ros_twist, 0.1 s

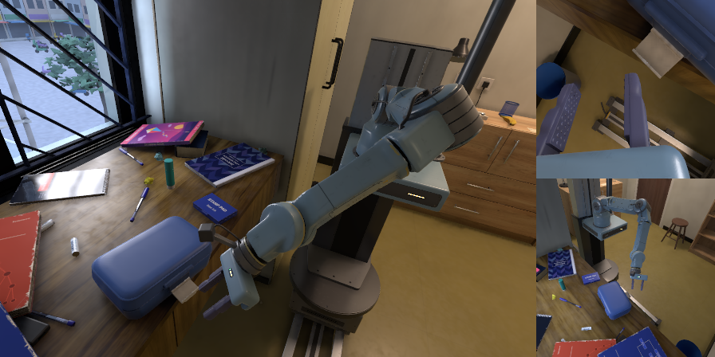R 720 -268 61, 48 -57 -66, -77 -64 0, 45. Base. Camera 1010 -90 527, -81 -24 -54, -35 93 11

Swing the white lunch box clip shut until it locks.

twist: {linear: {x: 0.008, y: -0.012, z: -0.090}, angular: {x: 0.00, y: 0.00, z: 0.00}}
gripper: {position: 0.045}
cmd_vel: {linear: {x: 0.000, y: 0.000}, angular: {z: 0.00}}
